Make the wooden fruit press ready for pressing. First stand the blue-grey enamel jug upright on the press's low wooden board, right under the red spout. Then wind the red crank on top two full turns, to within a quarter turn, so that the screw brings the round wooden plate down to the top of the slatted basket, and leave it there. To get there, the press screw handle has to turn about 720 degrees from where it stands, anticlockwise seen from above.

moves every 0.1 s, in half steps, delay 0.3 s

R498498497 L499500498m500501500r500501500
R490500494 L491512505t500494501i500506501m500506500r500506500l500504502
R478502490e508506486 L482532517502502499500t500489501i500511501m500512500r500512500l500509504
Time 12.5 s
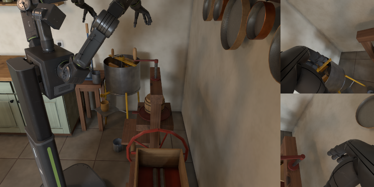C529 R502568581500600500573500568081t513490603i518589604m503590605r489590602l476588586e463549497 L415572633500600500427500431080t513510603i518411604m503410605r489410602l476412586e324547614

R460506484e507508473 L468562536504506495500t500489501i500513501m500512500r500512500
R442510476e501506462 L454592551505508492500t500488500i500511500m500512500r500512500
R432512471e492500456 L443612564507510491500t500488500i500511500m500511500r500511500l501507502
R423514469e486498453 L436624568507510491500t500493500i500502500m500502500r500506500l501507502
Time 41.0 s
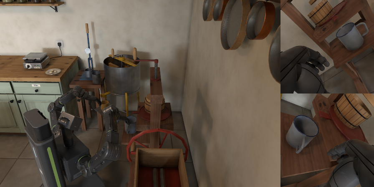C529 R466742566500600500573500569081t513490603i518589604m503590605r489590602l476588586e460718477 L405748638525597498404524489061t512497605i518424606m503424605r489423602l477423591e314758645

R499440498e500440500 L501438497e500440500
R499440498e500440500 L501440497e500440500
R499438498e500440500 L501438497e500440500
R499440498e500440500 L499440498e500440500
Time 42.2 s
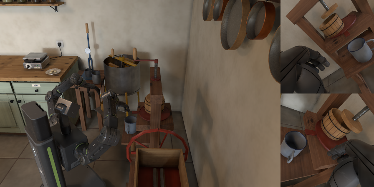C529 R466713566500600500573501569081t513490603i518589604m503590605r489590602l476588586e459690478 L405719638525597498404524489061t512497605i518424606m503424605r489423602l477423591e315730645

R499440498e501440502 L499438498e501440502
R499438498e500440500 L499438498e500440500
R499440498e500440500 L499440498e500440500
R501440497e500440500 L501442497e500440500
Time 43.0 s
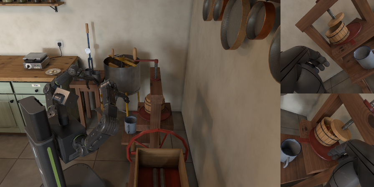C529 R466695566500600500573500569081t513490603i518589604m503590605r489590602l476588586e459672478 L405701638525597498404524489061t512497605i518424606m503424605r489423602l477423591e315712645

R499440498e501440502 L499438498e501440502
R499440498e500440500 L499440498e500440500
R499442498e500440500 L499442498e500442500
R499446498e502442499 L499446498e497444499
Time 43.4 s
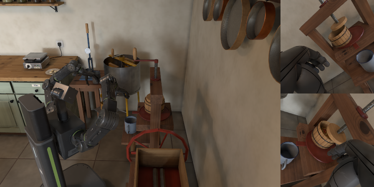C529 R466686566500600500573500569081t513490603i518589604m503590605r489590602l476588586e460663478 L405692638525597498404524489061t512497605i518424606m503424605r489423602l477423591e315703645

R499454498e503446498 L499454498e496448500
R499464498e503458498 L499464498e496460500
R501476497e502472499 L499476498e497474499
hold
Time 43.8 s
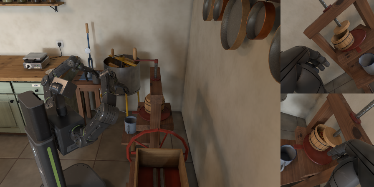C529 R466677566500600500573500569081t513490603i518589604m503590605r489590602l476588586e460654477 L405684638525597498404524489061t512497605i518424606m503424605r489423602l477423591e315694645

hold
R499496498
hold
hold
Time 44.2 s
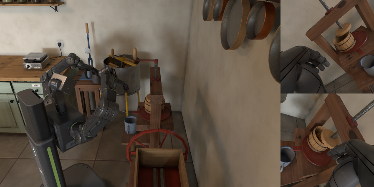C529 R466673566500600500573500569081t513490603i518589604m503590605r489590602l476588586e460649477 L405679638525597498404524489061t512497605i518424606m503424605r489423602l477423591e314689645

L501496497
R499492498e500492500 L501490497e503492501
R499484498e500484500 L499482498e500484500
R499472498e500472500 L499472498e500472500
R498462497e500462500 L498462497e500462500
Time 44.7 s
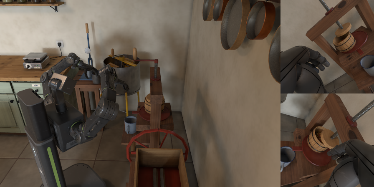C529 R466673566500600500573500569081t513490603i518589604m503590605r489590602l476588586e460648477 L405679638525597498404524489061t512497605i518424606m503424605r489423602l477423591e314688645

R498450497e500452500 L498450497e500452500
R499440498e501446502 L498440497e503444501
R501430497e499440503 L499430498e505436501
R501430497e499438503 L499428498e505434501
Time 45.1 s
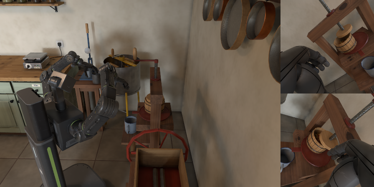C529 R466669566500600500573500569081t513490603i518589604m503590605r489590602l476588586e460645477 L405675638525597498404524489061t512497605i518424606m503424605r489423602l477423591e314685645

R501430497e499438503 L501430497e505434501
R499436498e501440502 L501434497e503438501
R499438498e501440502 L501438497e503440501
R499438498e501440502 L499438498e500440500
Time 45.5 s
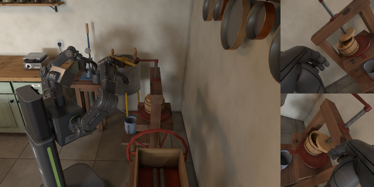C529 R466659566500600500573501569081t513490603i518589604m503590605r489590602l476588586e460637477 L405665638525597498404524489061t512497605i518424606m503424605r489423602l477423591e315676645

R499440498e500440500 L499440498e500440500
R499440498e500440500 L499438498e500440500
R498442497e500440500 L499440498e500442500
R498438497e500440500 L499438498e501440502
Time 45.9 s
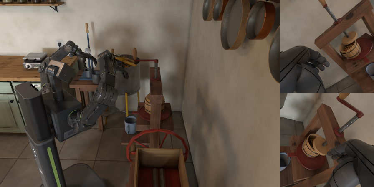C529 R466649566500600500573500569081t513490603i518589604m503590605r489590602l476588586e460627478 L405655638525597498404524489061t512497605i518424606m503424605r489423602l477423591e315667645

R499440498e500440500 L499440498e500440500
R499438498e501440502 L498438497e500440500
R499440498e501440502 L500440496e500440500
R501438497e501440502 L500438496e503438501
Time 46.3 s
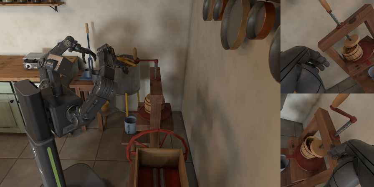C529 R466640566500600500573500569081t513490603i518589604m503590605r489590602l476588586e459618478 L405646638525597498404524489061t512497605i518424606m503424605r489423602l477423591e315658645

R501440497e500440500 L501440497e500440500
R501440497e500440500 L499440498e500440500
R498440497e500440500 L499440498e500440500
R498438497e500440500 L499438498e500440500
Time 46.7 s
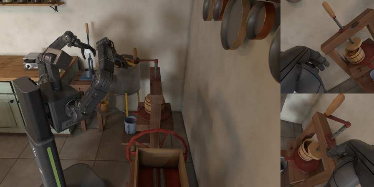C529 R466631566500600500573500569081t513490603i518589604m503590605r489590602l476588586e460609478 L405637638525597498404524489061t512497605i518424606m503424605r489423602l477423591e315649645

R498438497e501440502 L499438498e503440501
R499438498e501440502 L499438498e503440501
R499442498e501440502 L498440497e500442500
R499440498e500440500 L498440497e500440500
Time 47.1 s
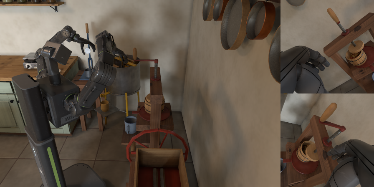C529 R466622566500600500573500569081t513490603i518589604m503590605r489590602l476588586e459600478 L405628638525597498404524489061t512497605i518424606m503424605r489423602l477423591e315640645

R499440498e500440500 L498440497e500440500
R500438496e500440500 L501438497e503440501
R500440496e500442500 L501440497e501440502
R500442496e502442499 L501442497e500442500
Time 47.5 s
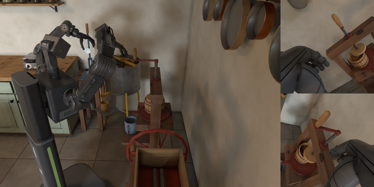C529 R466613567500600500573500569081t513490603i518589604m503590605r489590602l476588586e459591478 L405619638525597498404524489061t512497605i518424606m503424605r489423602l477423591e315631645

R499444498e503442501 L499444498e498442501
R499450498e502442499 L498448497e496444500
R499458498e502450499 L498456497e496452500
R498468497e502462499 L498468497e497464499
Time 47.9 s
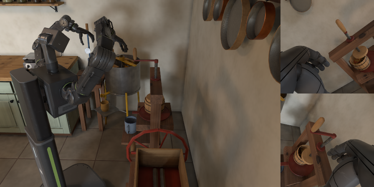C529 R466604566500600500573500569081t513490603i518589604m503590605r489590602l476588586e459582477 L405610638525597498404524489061t512497605i518424606m503424605r489423602l477423591e315622645

L499480498
hold
hold
hold
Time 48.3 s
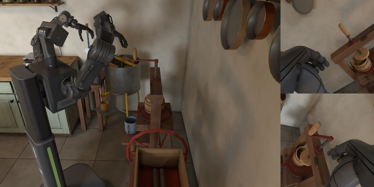C529 R466598566500600500573500569081t513490603i518589604m503590605r489590602l476588586e460574477 L405604638525597498404524489061t512497605i518424606m503424605r489423602l477423591e314614645

hold
R500510519502502499500
R499524545505506497500
R499546577507508496500
R497560604509512495500
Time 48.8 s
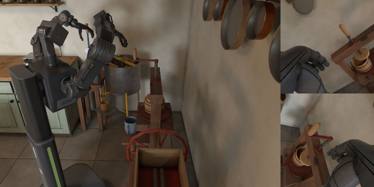C529 R466597566500600500573500569081t513490603i518589604m503590605r489590602l476588586e460573477 L405603638525597498404524489061t512497605i518424606m503424605r489423602l477423591e314613645

R497572620510512494500e504480609
R496576630512514493500e503486622
R497578632512514493500e498490629 L498498497
R497578632514514492500
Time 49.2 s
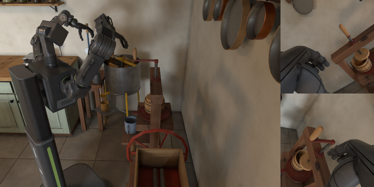C529 R466604578502600502576497565081t513490603i518589604m503590605r489590602l476588586e460570485 L405603638525597498404524489061t512497605i518424606m503424605r489423602l477423591e314613645

R497578632515514494500e492508640
R496578630515514494500e498524641
R501578627515514494500e506542639
R509576620514514492500e511554631
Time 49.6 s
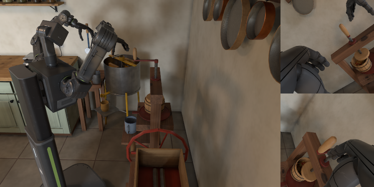C529 R466616598506600507580491559081t513490603i518589604m503590605r489590602l476588586e459568504 L405603638525597498404524489061t512497605i518424606m503424605r489423602l477423591e314613645

R527572607510512494500
R545566592e523568593
R555556569506504499500e533568567
R556544548e533560543
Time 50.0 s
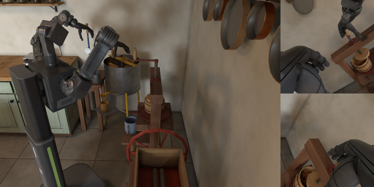C529 R467627618510599512584485552081t513490603i518589604m503590605r489590602l476588586e459573524 L405603638525597498404524489061t512497605i518424606m503424605r489423602l477423591e314613645

R541526527
R525512511
hold
hold
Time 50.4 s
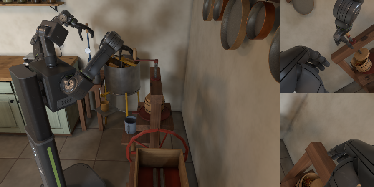C529 R475636629511598514585483550081t513490603i518589604m503590605r489590602l476588586e463582536 L405603638525597498404524489061t512497605i518424606m503424605r489423602l477423591e314613645

R501500497
hold
hold
hold
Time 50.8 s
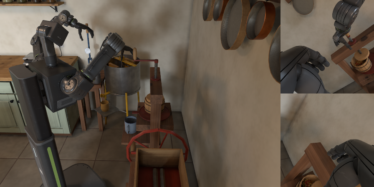C529 R477637631511598515585483549081t513490603i518589604m503590605r489590602l476588586e465585538 L405603638525597498404524489061t512497605i518424606m503424605r489423602l477423591e314613645

hold
R500496496
hold
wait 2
R508506458500494500500
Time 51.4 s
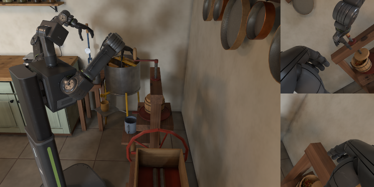C529 R477637631511598515585483549081t513490603i518589604m503590605r489590602l476588586e465585538 L405603638525597498404524489061t512497605i518424606m503424605r489423602l477423591e314613645

R516512418500488500500
R527516381500480500500
R536516365500478500500e560498362
R541514373500476500500e553506366
R544512390501478502500e545514380
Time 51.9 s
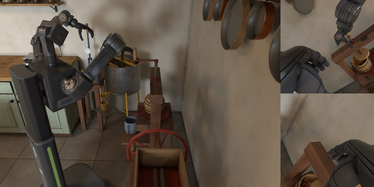C529 R478638627511598515584482551081t513490603i518589604m503590605r489590602l476588586e467584533 L405603639525597498404524489061t512497605i518424606m503424605r489423602l477423591e314613645

R542508410499478503500e539522393
R544506418499480503500e536532400
R561506415500482500500e543556393
R586506407502486499500
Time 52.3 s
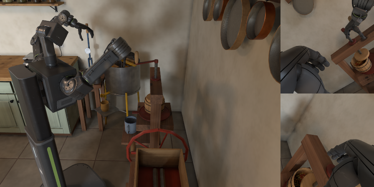C529 R483640608511598517577481561081t513490603i518589604m503590605r489590602l477588586e475584514 L405603638525597498404524489061t512497605i518424606m503424605r489423602l477423591e314613645

R608508408505492497500l499500500e540584388
R626510414507496496500e533586399
R635512434508500493500
R641510456508502490500
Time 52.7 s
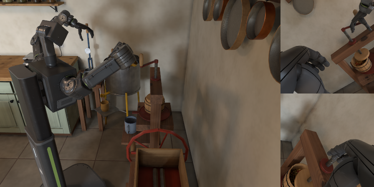C529 R491641596509598518571481568081t513490603i518589604m503590605r489590602l477588586e481590497 L405603638525597498404524489061t512497605i518424606m503424605r489423602l477423591e314613645

R638512490510504489500l498500500
R633512521508508490500
R620510549509510492500
R606510572508512493500r497504499l499499501e513500592
